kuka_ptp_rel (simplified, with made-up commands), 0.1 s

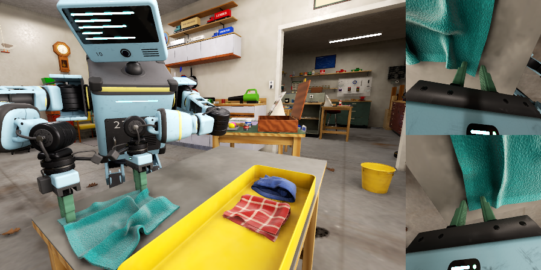R joints 123 54 -106 116 81 -73 -48, 467 -252 15, 3 1 -100, 93 36 3, 31. L joints 106 5 -89 102 70 -93 19, 405 -54 15, 4 1 -100, -97 -23 -4, 29. Torso joints 295. Base. Camera 1040 -161 302, -86 47 -18, 48 87 -2

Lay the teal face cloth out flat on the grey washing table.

R: PTP_REL {A1 0.04, A2 -0.04, A3 0.00, A4 0.03, A5 -0.06, A6 -0.06, A7 0.12}
R: GRIP(28.2)
